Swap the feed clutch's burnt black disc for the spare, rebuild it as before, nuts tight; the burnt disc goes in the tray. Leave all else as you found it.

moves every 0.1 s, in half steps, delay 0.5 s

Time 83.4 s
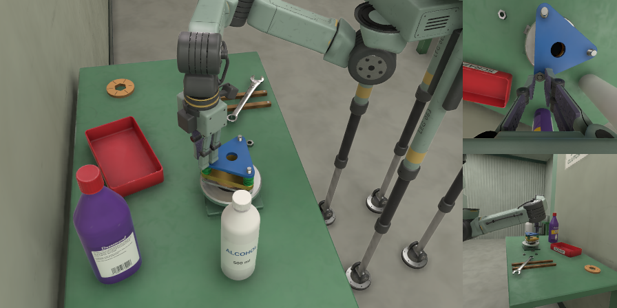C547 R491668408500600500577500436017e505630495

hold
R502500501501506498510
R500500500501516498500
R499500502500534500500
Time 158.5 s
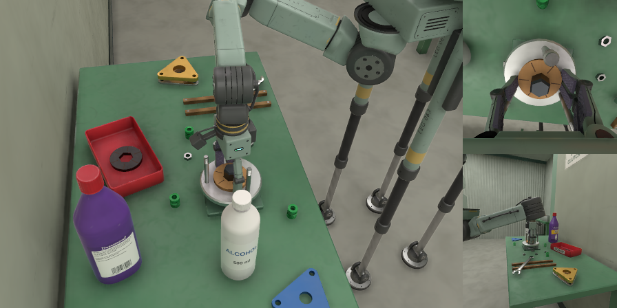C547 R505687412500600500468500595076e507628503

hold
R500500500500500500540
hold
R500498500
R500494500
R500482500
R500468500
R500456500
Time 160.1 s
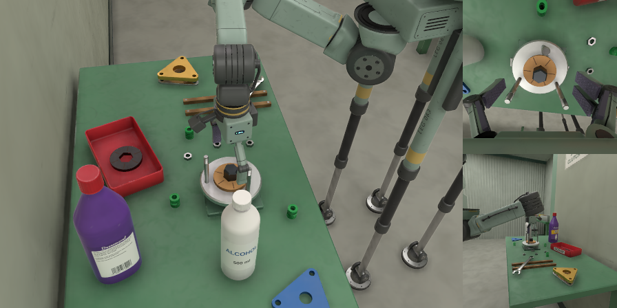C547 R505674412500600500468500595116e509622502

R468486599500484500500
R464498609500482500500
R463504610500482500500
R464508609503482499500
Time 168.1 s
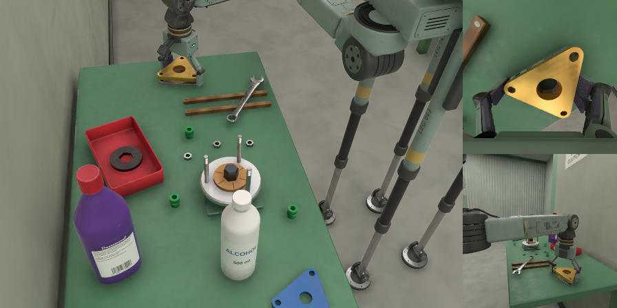C547 R471701517500600500417500556105e549644561

R520418439502506501500
R526422423500506500500
R529432416500508500500
R531444409500508500500
R531450405500506500500
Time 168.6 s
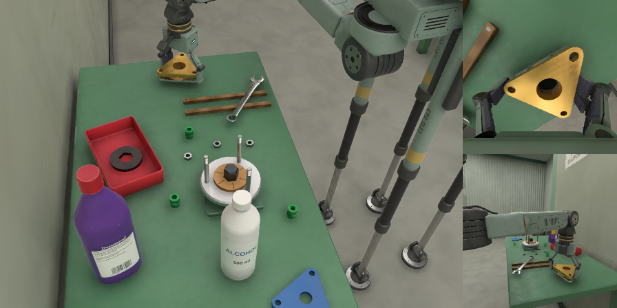C547 R471695515501600500418501557104e549641561

R532454403499506502500
R532458403499506502500
R534464404500506500500
R533464402500506500500
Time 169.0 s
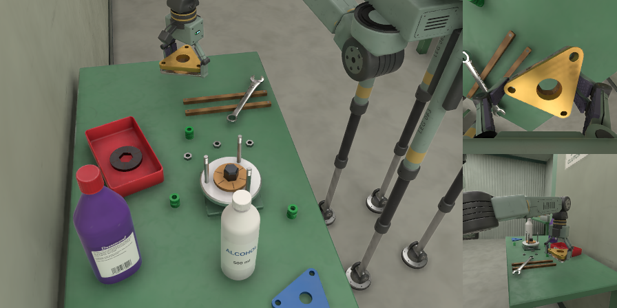C547 R476681500500600500421500561104e546632556

R532470403500506500500
R533470399499506502500e451490447
R533474402499506502500e445504443
R533476402498506499500
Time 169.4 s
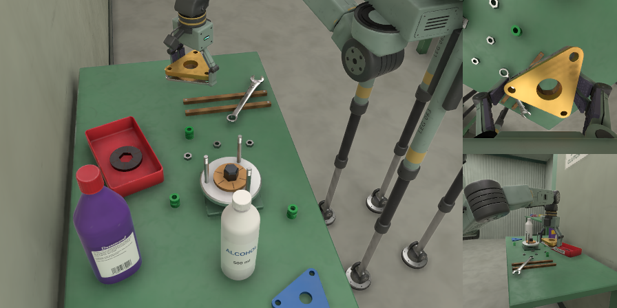C547 R483672481500600500424500565104e540624550

R533478402500506500500e451492430
R535480400500506500500e447500425
R535486396500506500500e453494420
R534490397500506500500e462486414
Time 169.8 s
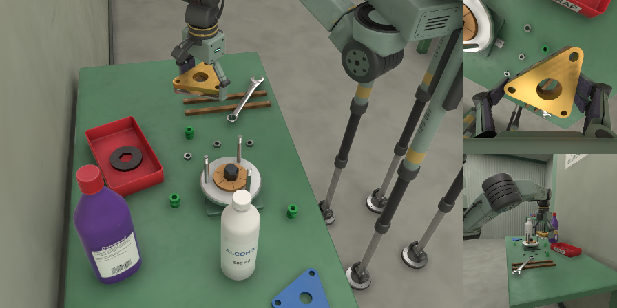C547 R490666460500600500427500568104e531618539

R536496398499506502500e459504411
R532502403499506502500e462510414
R528516420500506500500
R518524445
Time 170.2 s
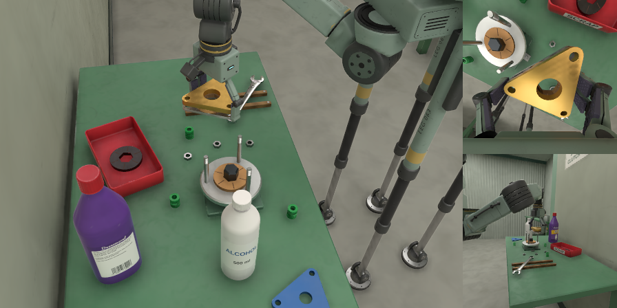C547 R497662439500600500430500571104e520618524

R510520471499502502500
R503510492
hold
hold
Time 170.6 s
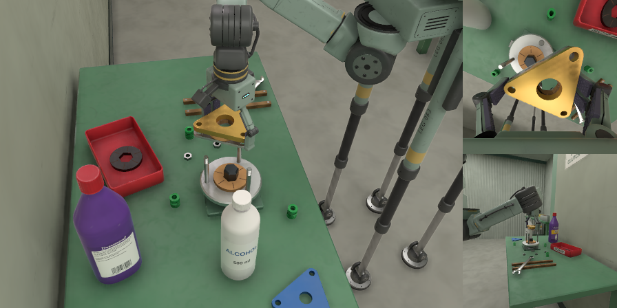C547 R505662417500600500433500575104e512618506

hold
R499498502
R499502502
R500506500
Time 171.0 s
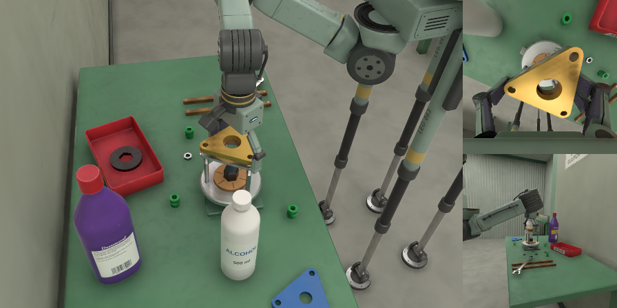C547 R507667409500600500435500576104e510619499

R502510501
R502524501
R500538500
R500548500
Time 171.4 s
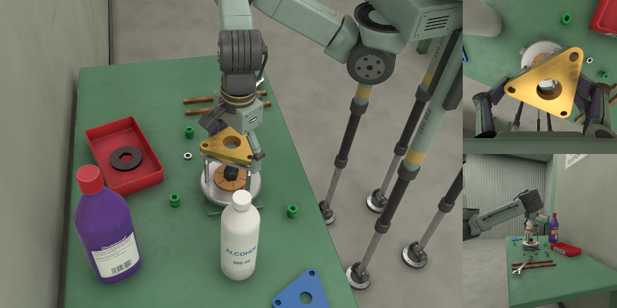C547 R507668410500600500435500576104e510619499

R500552500
R500548500
R502544501
R502528501
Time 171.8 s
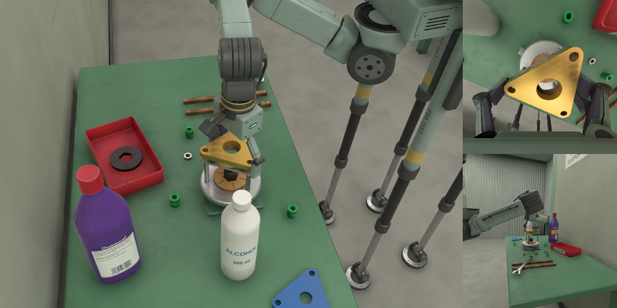C547 R507672410500600500435500576104e509620500

R500512500
R499500502
hold
hold
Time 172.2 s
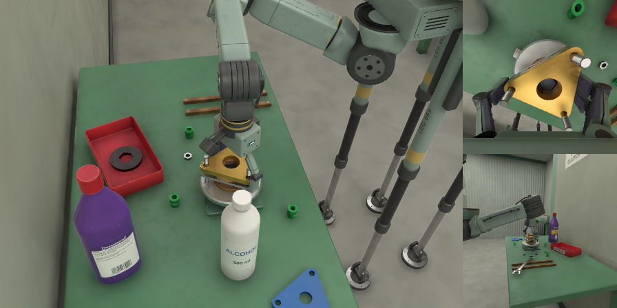C547 R507684410500600500435500576104e507625500

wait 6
R499504502500500500512
R499502502
hold
R500496500
R500478500
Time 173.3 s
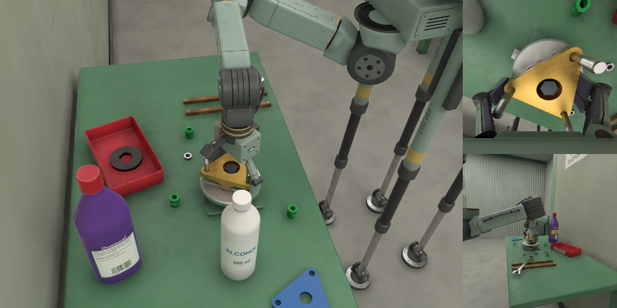C547 R507687410500600500435500576104e507627500

R500460500
R500448500
R500442500
R500438500
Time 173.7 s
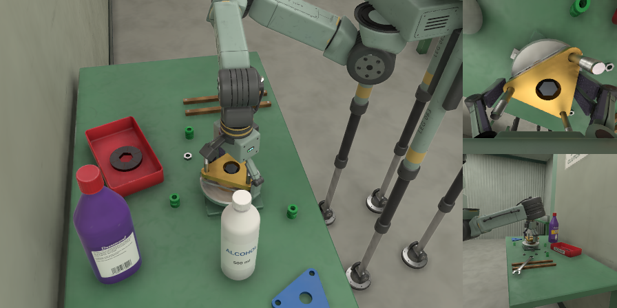C547 R507687410500600500435500576117e507627500

R497436501
R481440496500504500500
R458446491500506500500
R431464484502510501500
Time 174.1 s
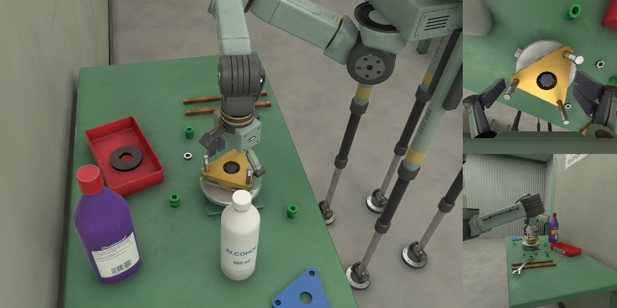C547 R507678410500600500435500576117e508624500

R416488481502512501500
R409516481500514500500
R412538483500514500500
R423562486500516500500
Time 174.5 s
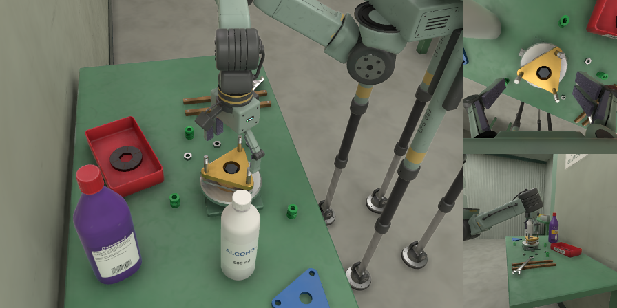C547 R504665409500600499436500577117e510619499

R439576487499514502500
R454586490499514502500
R471586492501514503500
R485572497501512503500
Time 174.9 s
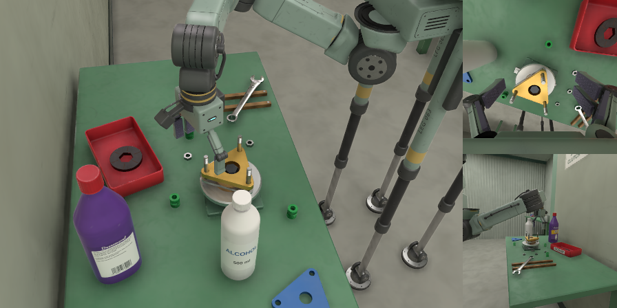C547 R487664406501600500443500582117e509618493

R496550499499508502500e492528504
R497526501
hold
hold
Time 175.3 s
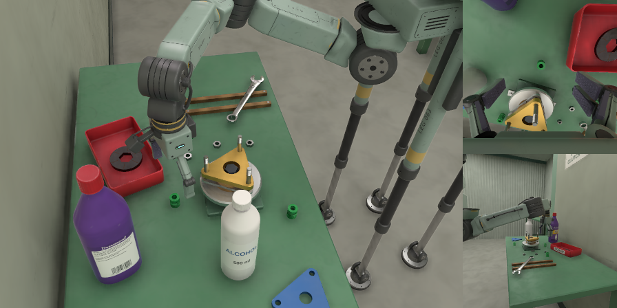C547 R475680403501600500452500588117e505626488

hold
R500500500500502500500
hold
hold
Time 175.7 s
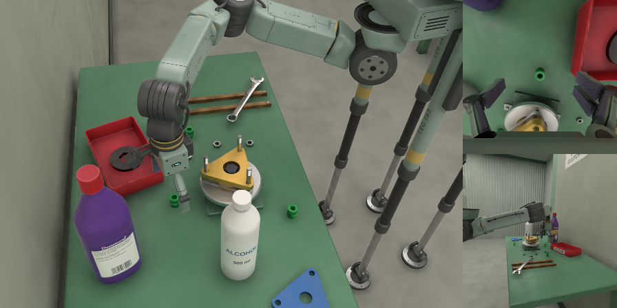C547 R474689403500600500456500590117e503632488

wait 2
R502508501500500500460
R502516501500500500460
R500522500500500500460
R498522499500500500460
R501522498500500500460
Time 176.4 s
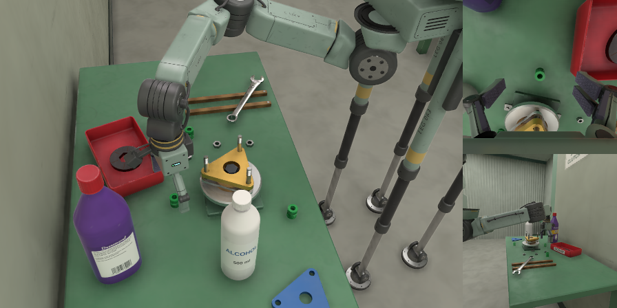C547 R474689403500600500457500590117e503632488

R501520498500500500460
R500516500500500500460
R500510500500500500460
R500504500500500500464
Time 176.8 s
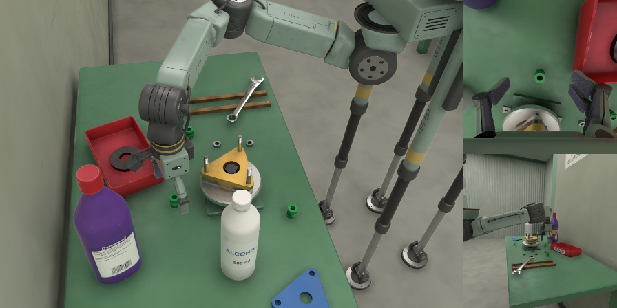C547 R474692403500600500457500590101e503633489

R500502500
hold
hold
R500500500500500500483
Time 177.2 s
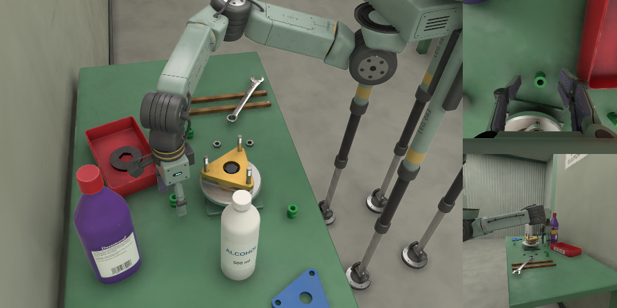C547 R474696403500600500457500590064e503635489

hold
hold
hold
hold
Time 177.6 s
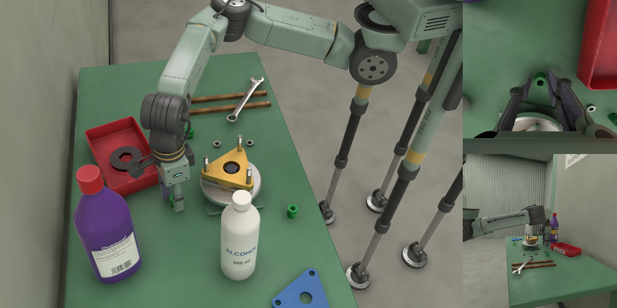C547 R474696403500600500457500590033e502635489

hold
R500498500
R500496500
R500488500
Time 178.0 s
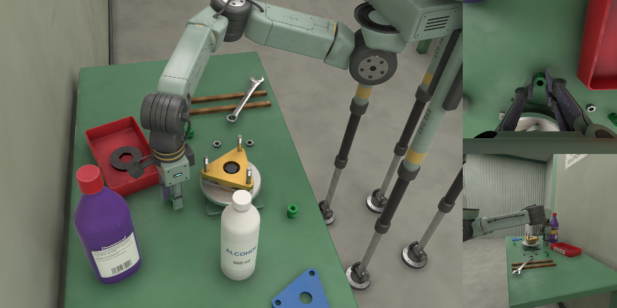C547 R474696403500600500457500590020e502635489

R500464500
R502438501
R509412504
R515400506
R525392510
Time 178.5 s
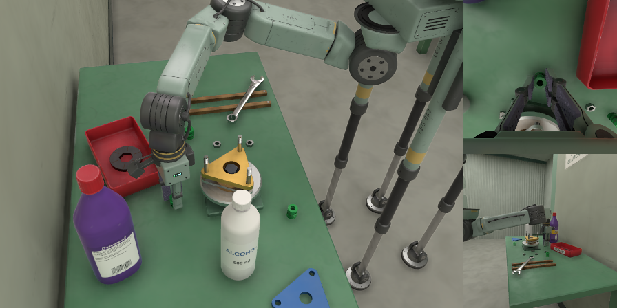C547 R474696403500600500457500590020e503635489

R534396514
R551410521
R563428524
R557472522
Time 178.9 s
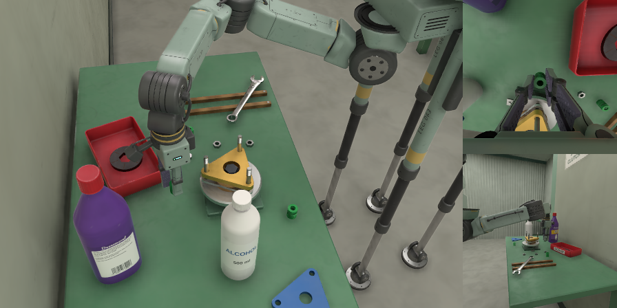C547 R475682403500600500457500590020e504630489

R542512517
R523526509
R509516504
hold
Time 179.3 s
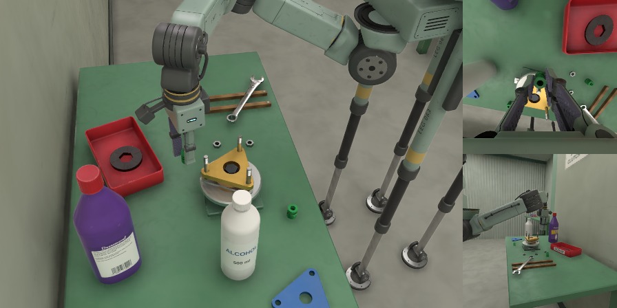C547 R484661407500600500457500590020e509619491

hold
hold
R499504497
R499508497
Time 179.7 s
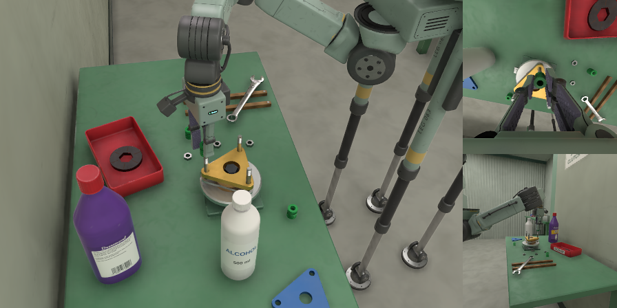C547 R492662410500600500457500590020e510616497

R498512499
R500516500
R500526500
R500538500
R500546500
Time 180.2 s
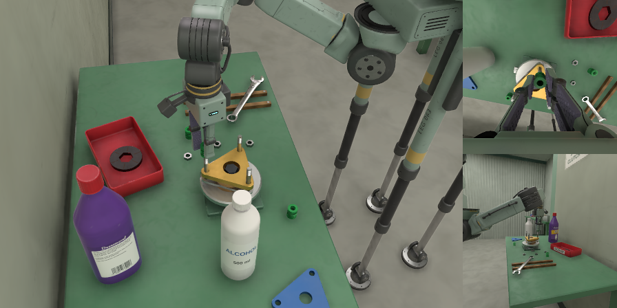C547 R492663410500600500457500590020e510617497

R500544500
R500532500
R500516500
hold
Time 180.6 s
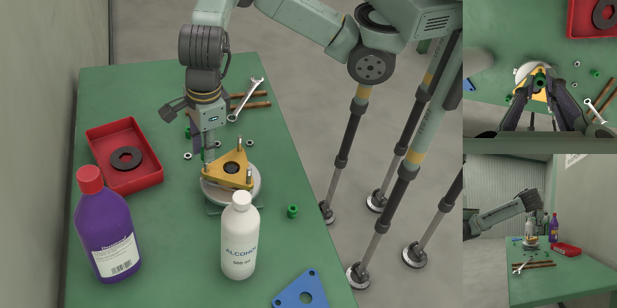C547 R492666409500600500457500590020e510618497

hold
R498500499500500500513
hold
R500498500
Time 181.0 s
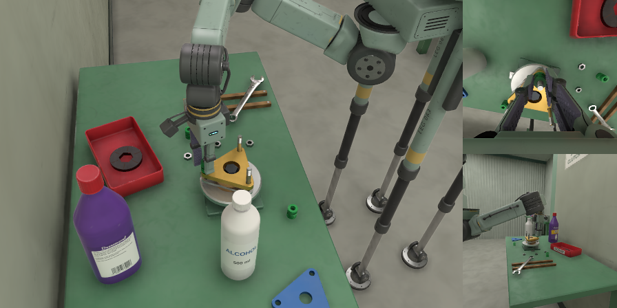C547 R492675409500600500457500590020e508622498

R502494501
R500480500
R500466500
R500452500
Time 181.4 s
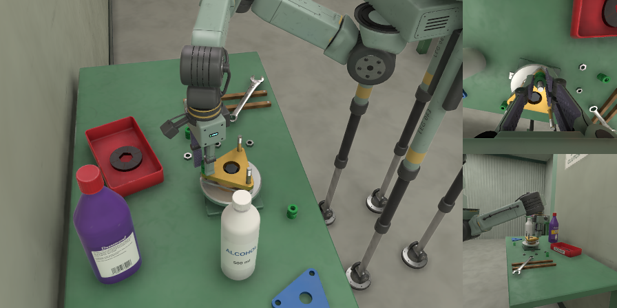C547 R492675409500600500457500590022e508622498

R499448504
R492454529e509488518
R485468557e512498547
R476492585
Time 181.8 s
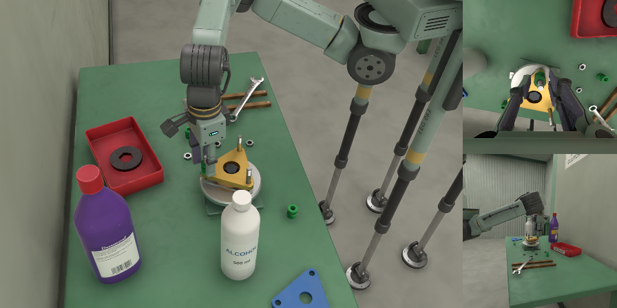C547 R492674409500600500457500590033e508621498

R471514602
R471530606
R473540603
R474550598
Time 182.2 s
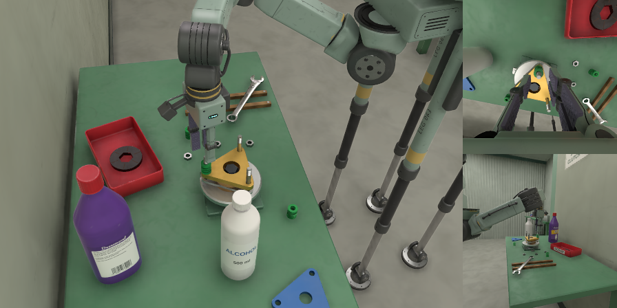C547 R491664412500600500457500590033e510617499

R474560594
R478572582
R482576568
R489570544
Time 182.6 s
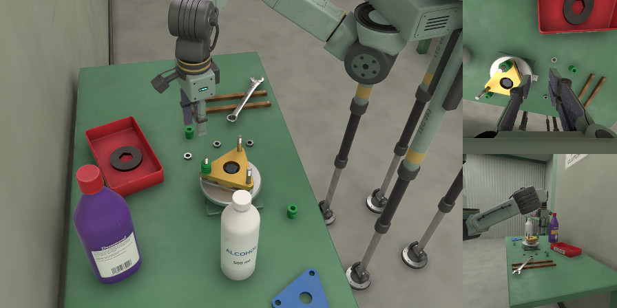C547 R486665431500600500457500590033e514621516

R495552521
R498530506
hold
hold
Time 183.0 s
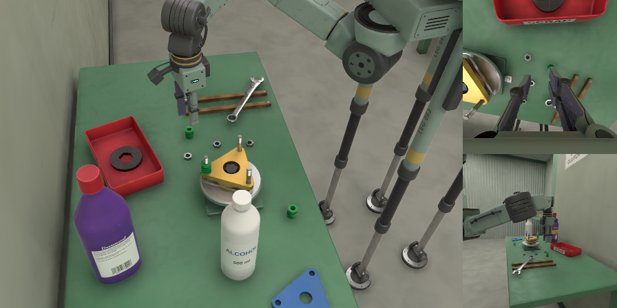C547 R481677451500600500457500590033e520628531

hold
hold
hold
hold
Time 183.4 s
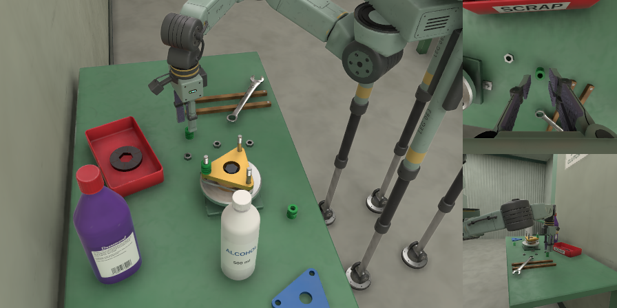C547 R479689457500600500457500590033e522634536

R500512500
R500526500
R500532500
R500530500
R500522500
R500512500
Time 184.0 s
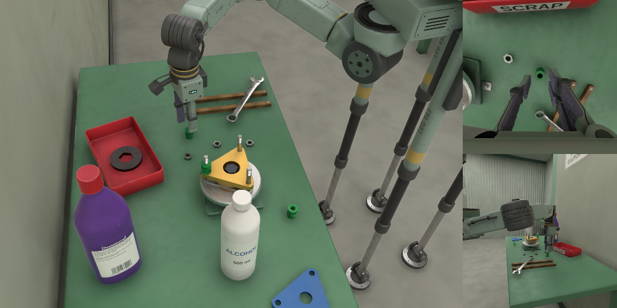C547 R479689457500600500457500590033e522634536

R500506500
hold
hold
hold
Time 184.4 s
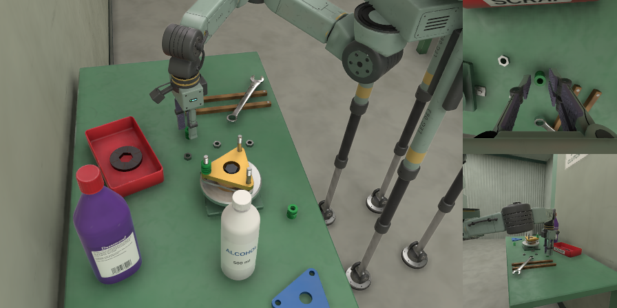C547 R479695457500600500457500590033e521637536

R500500500500500500483
hold
hold
hold
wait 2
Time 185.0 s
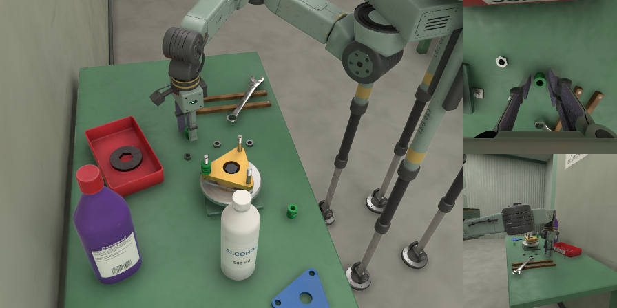C547 R479696457500600500457500590033e521638537

R500498500
R500494500
R502476497
R506452495
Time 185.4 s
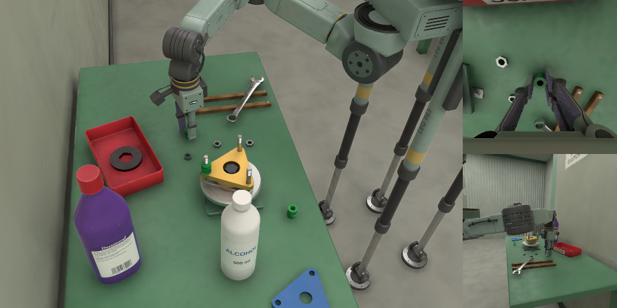C547 R479696457500600500457500590020e521638537

R516428484
R529412469e498460479
R541408455
R552416446
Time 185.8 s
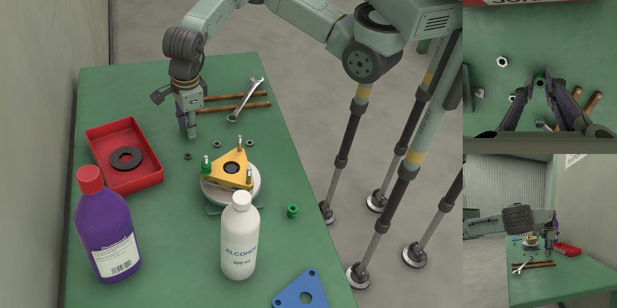C547 R479695457500600500457500590020e521637537

R558428440
R564436435
R566446432
R570454427
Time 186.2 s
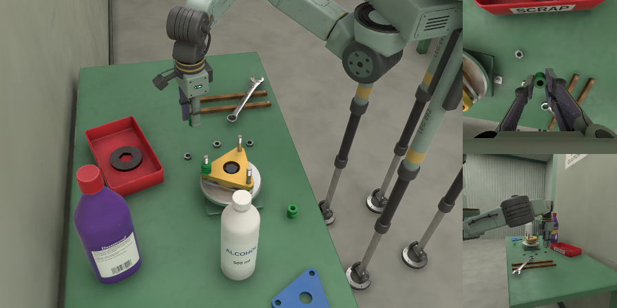C547 R483680452500600500457500590020e521631534

R567472430e480482445
R556496444e468514454
R536512462e473524469
R514514483
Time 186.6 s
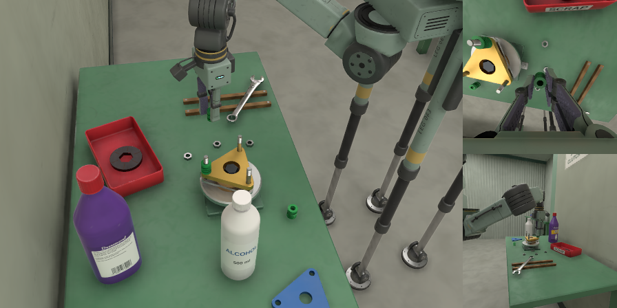C547 R496665439500600500457500590020e520621526

R502510497
hold
hold
hold
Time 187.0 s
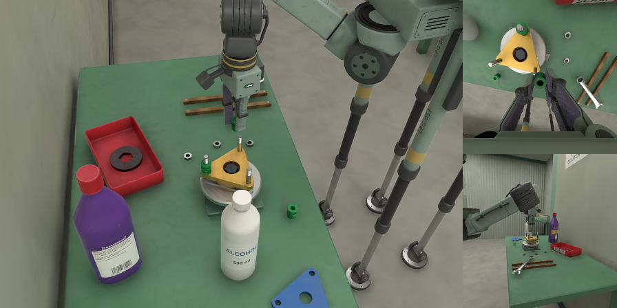C547 R509661426500600500457500590020e516617515

R500502500
R501506498
R501512498
R500516500
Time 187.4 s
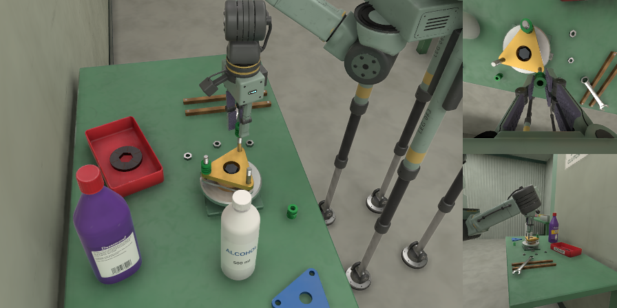C547 R510663425500600500457500590020e514619513

R500526500
R500538500
R500546500
R500542500
R502530501
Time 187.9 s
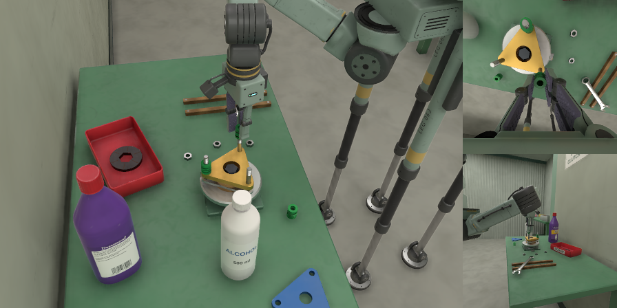C547 R510664425500600500457500590020e514619513

R500516500
R500506500
hold
hold
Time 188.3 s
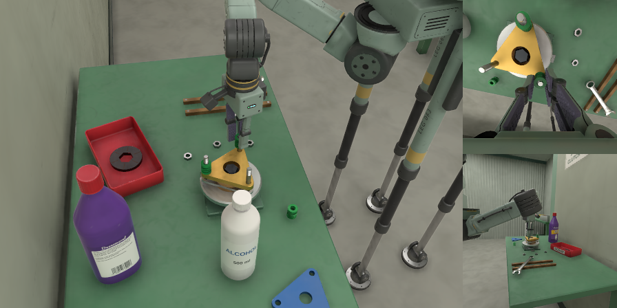C547 R510672425500600500457500590020e513622514

R500500500500500500513
hold
R500498500
R500494500
R500480500
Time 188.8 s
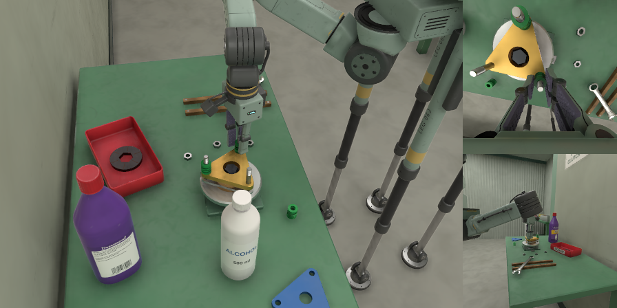C547 R510675425500600500457500590020e513624515

R500466500
R500452500
R502448497
R519452479
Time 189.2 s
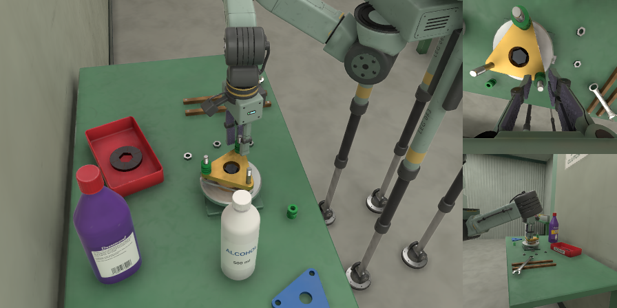C547 R510675425500600500457500590033e513624515

R540464459
R558484443e481494439
R571504432e470514424
R570526429e474512424
